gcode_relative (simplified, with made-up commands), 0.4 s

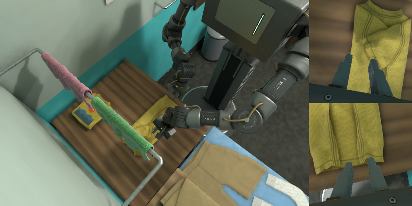R 379 -98 836, 32 -8 -94, 9 -99 12, 26. L 604 12 852, 33 -20 -92, -5 -98 19, 29. Base. Camera 838 272 1882, -30 -35 -89, -73 68 -2

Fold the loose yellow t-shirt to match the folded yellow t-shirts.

T1 G91 G1 X-0.1 Y-6.6 Z-6.2 A-4.8 B2.8 C11.2 S34.0
T2 G91 G1 X-35.5 Y4.1 Z5.4 A6.2 B-2.0 C-11.6 S34.3
